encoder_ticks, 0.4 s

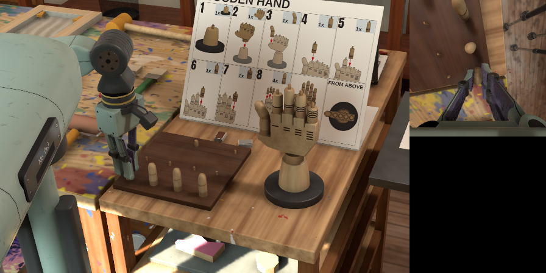R joints -43 100 74 132 72 95 32, 534 -141 44, 0 0 -100, -84 54 0, 14. Torso joints 616. Base. Camera -573 -428 799, 84 10 -53, 8 -100 -6
1555,3190,2889,3550,2863,3126,2410,14,616,0,0,2048

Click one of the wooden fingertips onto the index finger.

1619,3249,2825,3478,2784,3160,2389,0,616,0,0,2048
